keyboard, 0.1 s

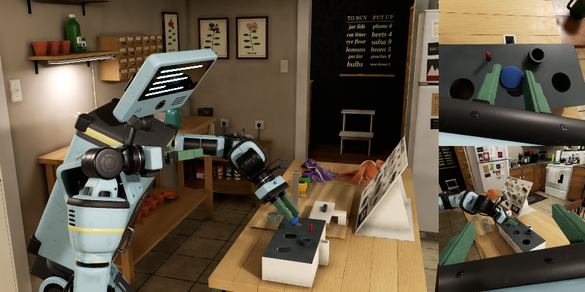R -93 286 1082, 77 7 63, 63 -15 -76, 110. L 212 559 1339, 59 70 -40, -57 1 -82, 32. Base. Camera 703, -1 24 97, 100 2 0

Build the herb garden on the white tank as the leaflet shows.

L> d7 f1 s20 e2 x32
